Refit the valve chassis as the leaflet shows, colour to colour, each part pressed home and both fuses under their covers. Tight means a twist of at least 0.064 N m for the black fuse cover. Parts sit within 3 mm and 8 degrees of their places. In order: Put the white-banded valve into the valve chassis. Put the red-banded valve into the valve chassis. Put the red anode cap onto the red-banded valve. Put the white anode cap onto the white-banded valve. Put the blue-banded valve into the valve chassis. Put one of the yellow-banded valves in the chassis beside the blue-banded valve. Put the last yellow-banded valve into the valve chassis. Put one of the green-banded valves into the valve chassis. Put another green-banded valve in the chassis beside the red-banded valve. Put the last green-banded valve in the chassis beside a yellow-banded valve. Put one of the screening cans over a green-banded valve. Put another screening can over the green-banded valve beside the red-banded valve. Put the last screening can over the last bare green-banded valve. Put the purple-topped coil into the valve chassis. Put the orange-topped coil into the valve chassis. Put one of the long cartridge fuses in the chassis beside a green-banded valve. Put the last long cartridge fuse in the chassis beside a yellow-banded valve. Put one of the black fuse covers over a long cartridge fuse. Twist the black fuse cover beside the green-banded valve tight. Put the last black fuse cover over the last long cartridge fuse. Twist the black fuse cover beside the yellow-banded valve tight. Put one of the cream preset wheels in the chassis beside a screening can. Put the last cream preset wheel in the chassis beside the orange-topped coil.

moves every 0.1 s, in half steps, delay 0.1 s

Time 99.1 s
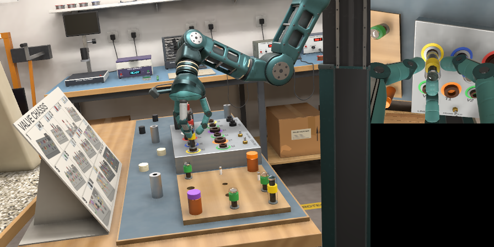C515 R496579535500600500530500595025t500479652i519511652m482510651e561547565

R499480498t500498501i501501501m498501501
R499462498t500497501i502501501m497502501
R504456492i502501500
R513462482t500498500
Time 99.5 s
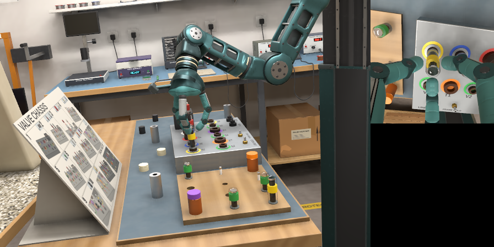C515 R496575534500600500530500595030t500477653i520512653m480511652e560546564

R528470455
R542480431500502500500
R552488415
R556492406
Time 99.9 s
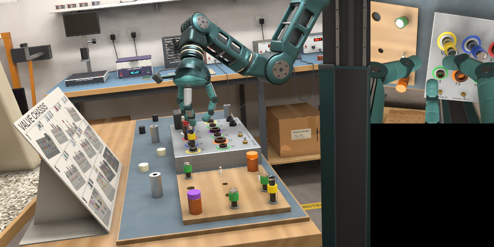C515 R502568525500600500531500595033t500475653i521512652m478512653e560546560

R559496404
R557500405
R556500406
R557500405
